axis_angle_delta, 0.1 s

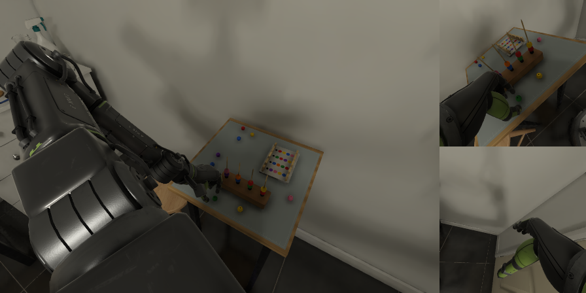R 465 -265 395, 0 0 -100, 100 0 0, 96, tips 15 -12 123, 21 106 124, 4 106 125, -13 107 122, -28 104 102. L 279 365 40, 1 -15 -99, -100 -10 1, 17, tips 15 -25 124, 16 -70 126, 7 -43 74, -10 -40 66, -22 -39 60. Base. Head 51 46. Camera 72 64 634, 43 55 -72, 78 -62 0

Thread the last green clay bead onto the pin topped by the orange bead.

right position: 0.0 0.0 0.0; rotation: 0.97 0.25 0.00 0.1
left position: 0.2 -0.1 -0.2; rotation: 0.33 0.75 -0.57 0.1; gripper: 1.7; thumb: 0.0 0.0 0.0; index: 0.0 0.0 0.0; middle: 0.0 0.0 0.0; ring: 0.0 0.0 -0.1; little: 0.0 0.0 0.0
base: 0.0 0.0 0.0
head: -0.1 0.0
